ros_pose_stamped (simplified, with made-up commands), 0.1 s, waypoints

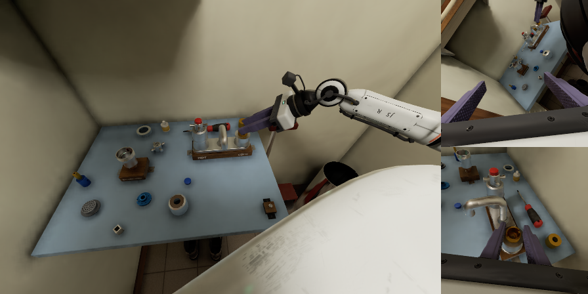R 477 -330 118, 59 47 -65, 63 -78 0, 38. L 205 315 331, 70 -60 -38, -68 -42 -60, 128. Base. Head -30 48. Camera 138 -39 498, 58 -33 -74, -50 -87 0
right_pose: {position: {x: 0.4768, y: -0.3304, z: 0.1182}, orientation: {x: -0.858, y: -0.302, z: -0.393, w: 0.138}}
right_gripper: {position: 0.0381}
left_pose: {position: {x: 0.2050, y: 0.3153, z: 0.3306}, orientation: {x: -0.632, y: 0.539, z: -0.556, w: 0.000}}
left_gripper: {position: 0.1280}
base: {forward: 0.0000, left: 0.0000, turn_left: 0.000}
head: {pan: -0.523, tilt: 0.836}

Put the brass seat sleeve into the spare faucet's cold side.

right_pose: {position: {x: 0.4772, y: -0.3301, z: 0.1176}, orientation: {x: -0.857, y: -0.306, z: -0.391, w: 0.142}}
right_gripper: {position: 0.0346}
left_pose: {position: {x: 0.2043, y: 0.3156, z: 0.3304}, orientation: {x: -0.633, y: 0.539, z: -0.555, w: 0.000}}
base: {forward: 0.0003, left: 0.0001, turn_left: 0.001}
